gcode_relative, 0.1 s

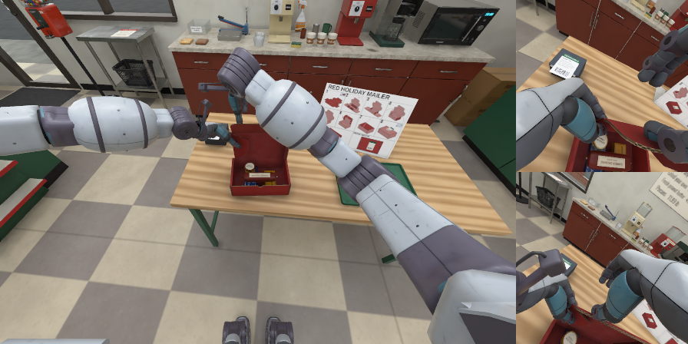R 732 68 306, 9 0 -100, 100 0 9, 53, tips 21 23 153, 30 96 155, 6 96 154. L 716 92 178, -8 -79 -61, -86 -26 45, 3, tips 16 -44 152, 28 -60 150, 7 -74 154. Base. Head 0 52. Camera 134 0 715, 62 0 -79, 0 -100 0

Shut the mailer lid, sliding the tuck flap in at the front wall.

T1 G91 G1 X-1.7 Y0.0 Z-1.4 A0.0 B0.0 C0.0 S59.5
T1 M100 (thumb) -0.9 -1.3 -0.2
T2 G91 G1 X0.0 Y0.0 Z0.0 A0.0 B0.0 C0.0 S0.0
